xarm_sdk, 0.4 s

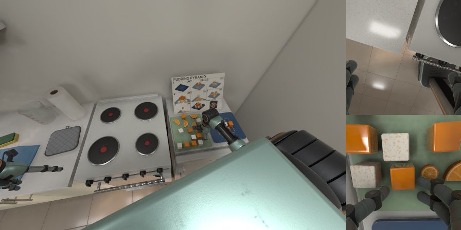R 378 -371 40, 0 0 -100, 97 -23 0, 38, tips 0 -28 145, 12 27 147, -12 27 146. L 419 457 244, 0 0 -100, 0 -100 0, 126, tips 0 75 145, 12 -74 147, -12 -74 147. Base. Head -24 54. Camera 119 -30 791, 54 -24 -81, -41 -91 0
right.set_servo_cartesian([377.7, -370.7, 40.4, -179.9, -0.1, 76.7])
right.set_gripper_position(258)
right.move_thumb(0.0, -28.3, 145.2)
right.move_index(11.5, 27.1, 146.7)
right.move_middle(-11.5, 27.2, 146.2)
left.set_servo_cartesian([419.2, 457.0, 244.3, 179.9, 0.0, 0.0])
left.set_gripper_position(850)
left.move_thumb(0.0, 75.1, 145.4)
left.move_index(11.5, -74.1, 146.5)
left.move_middle(-11.5, -74.1, 146.5)
base.move(0.0, 0.0, 0.0)
head.move(-24.0, 53.7)

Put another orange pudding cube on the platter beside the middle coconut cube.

right.set_servo_cartesian([382.6, -354.2, 40.8, -180.0, -0.1, 76.6])
right.move_thumb(0.0, -27.7, 145.2)
right.move_index(11.5, 26.6, 146.8)
right.move_middle(-11.5, 26.7, 146.2)
left.set_servo_cartesian([419.3, 457.2, 244.2, 179.9, 0.0, 0.0])
base.move(-0.1, -0.1, 0.0)
